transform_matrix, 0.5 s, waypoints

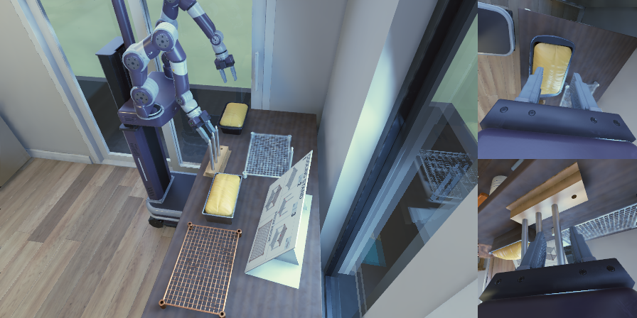R 361 -225 991, 57 -26 -78, 41 91 -1, 42. L 384 160 1094, 29 -7 -96, 96 2 29, 49. Base. Camera 691 -1231 1851, -14 71 -69, 98 17 -2
right matrix: -0.716 0.409 0.566 0.361 0.316 0.913 -0.259 -0.225 -0.623 -0.007 -0.783 0.991; gripper: 0.042
left matrix: 0.004 0.958 0.287 0.384 0.997 0.016 -0.070 0.160 -0.072 0.286 -0.956 1.094; gripper: 0.049
base: 0.000 0.000 0.000

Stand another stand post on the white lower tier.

right matrix: -0.716 0.407 0.567 0.392 0.315 0.913 -0.258 -0.239 -0.623 -0.006 -0.782 0.948
left matrix: 0.004 0.958 0.285 0.385 0.997 0.016 -0.070 0.160 -0.072 0.285 -0.956 1.094
